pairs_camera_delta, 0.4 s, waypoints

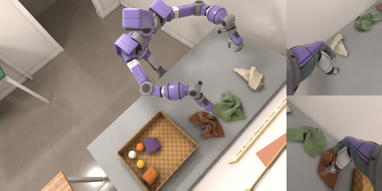R 431 88 1199, 20 42 88, 76 50 -41, 61, tips 15 8 125, 21 85 126, 4 83 126, -13 83 122. L 675 -354 1326, 20 42 88, -63 -63 45, 43, tips 15 -18 124, 21 -76 125, 4 -76 126, -12 -75 122. Base. Camera 1311, -19 -41 -89

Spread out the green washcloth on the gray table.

R: position x=+21 y=-5 z=+15 rotation rx=-2.2 ry=-2.6 rz=-8.5 grip=-19 thumb thumb_x=+0 thumb_y=+8 thumb_z=+0 index index_x=+0 index_y=-10 index_z=+0 middle middle_x=+0 middle_y=-10 middle_z=+0 ring ring_x=+0 ring_y=-8 ring_z=+0 | L: position x=-19 y=+64 z=-14 rotation rx=-1.9 ry=+2.3 rz=+0.3 grip=-5 thumb thumb_x=+0 thumb_y=-1 thumb_z=+0 index index_x=+0 index_y=+1 index_z=+0 middle middle_x=+0 middle_y=+3 middle_z=+0 ring ring_x=+0 ring_y=+1 ring_z=+0 | base forward=+0 left=+0 turn_left=+0.0
